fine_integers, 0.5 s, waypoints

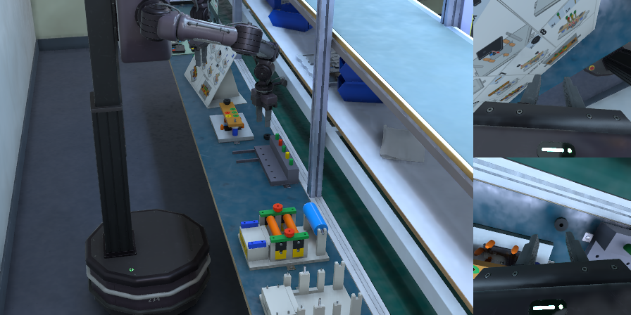R 469 -99 70, 0 0 -100, 36 -93 0, 45. L 300 345 158, 0 0 -100, -64 -76 0, 37. Base. Camera -104 -2467 1238, 17 86 -48, 98 -20 0
46948,-9882,7003,30868,5706,-66,4518,30035,34484,15779,29486,-10765,-58,3745,0,0,0

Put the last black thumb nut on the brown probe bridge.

48126,-11646,5003,30866,5624,-20,4518,29995,34524,15697,29445,-10998,-79,3746,1,22,1
